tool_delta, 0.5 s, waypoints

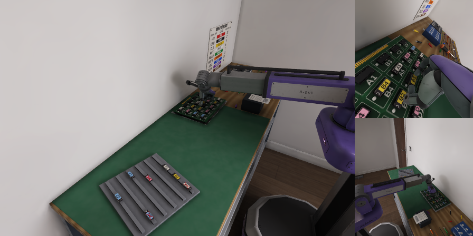R 166 611 1080, -6 100 0, 50 4 87, 10, tips 18 26 105, 18 69 105, 7 33 70, -8 29 64, -17 31 57. Base. Camera 654, 1 55 83, 100 -2 0

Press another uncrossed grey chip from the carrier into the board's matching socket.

R501520512499500506490t501514494i502485493m500500500r500500499l501500500 B500500500
